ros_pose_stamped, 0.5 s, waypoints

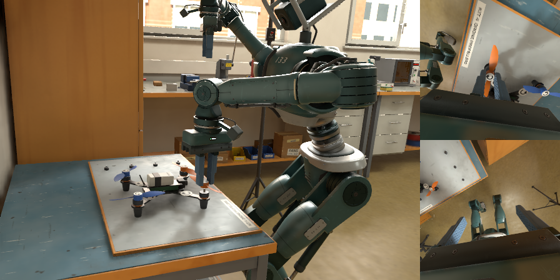R 338 -100 1101, 0 0 -100, 0 -100 0, 110. L 385 387 822, 1 0 -100, 91 41 1, 19. Base. Camera 488 1232 1138, -13 -96 -25, -99 12 5
right_pose: {position: {x: 0.3377, y: -0.1001, z: 1.1012}, orientation: {x: -1.000, y: 0.000, z: 0.000, w: 0.001}}
right_gripper: {position: 0.1100}
left_pose: {position: {x: 0.3846, y: 0.3872, z: 0.8223}, orientation: {x: 0.545, y: 0.839, z: 0.003, w: 0.005}}
left_gripper: {position: 0.0188}
base: {forward: 0.0000, left: 0.0000, turn_left: 0.000}

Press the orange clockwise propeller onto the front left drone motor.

left_pose: {position: {x: 0.3846, y: 0.3874, z: 0.8163}, orientation: {x: 0.545, y: 0.839, z: 0.003, w: 0.005}}
left_gripper: {position: 0.0000}
base: {forward: 0.0002, left: -0.0001, turn_left: 0.000}
